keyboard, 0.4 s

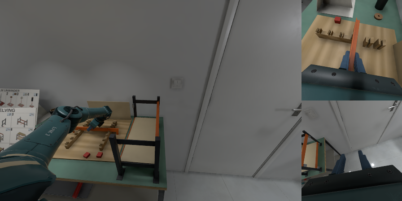R 448 124 127, 16 65 74, 98 -2 -19, 40. L -447 516 566, -71 70 -1, 6 8 100, 15. Base. Head 23 27. Camera 573, 0 45 89, 100 0 0

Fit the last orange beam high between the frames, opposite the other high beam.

L> d28 r71 w3 i1 e9 x15
